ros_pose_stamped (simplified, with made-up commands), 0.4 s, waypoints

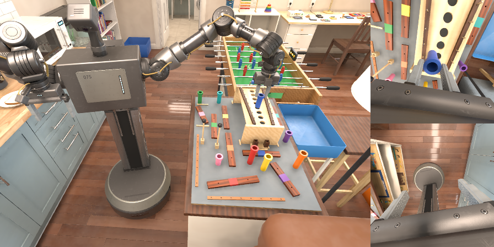R 359 -146 381, 0 0 -100, 0 -100 0, 110. L 211 777 270, 0 -1 -100, 25 97 -1, 37. Base. Camera 1014 237 866, -73 12 -67, 17 99 0
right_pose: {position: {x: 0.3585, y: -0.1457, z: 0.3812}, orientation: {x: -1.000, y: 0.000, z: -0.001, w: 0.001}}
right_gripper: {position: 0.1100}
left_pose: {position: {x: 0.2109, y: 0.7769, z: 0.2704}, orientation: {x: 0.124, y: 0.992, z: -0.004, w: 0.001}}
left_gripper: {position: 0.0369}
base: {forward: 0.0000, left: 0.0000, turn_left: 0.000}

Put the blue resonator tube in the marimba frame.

right_pose: {position: {x: 0.3584, y: -0.1458, z: 0.3813}, orientation: {x: -1.000, y: 0.000, z: -0.001, w: 0.001}}
left_pose: {position: {x: 0.1983, y: 0.8076, z: 0.2255}, orientation: {x: 0.115, y: 0.993, z: 0.000, w: 0.000}}
left_gripper: {position: 0.0310}
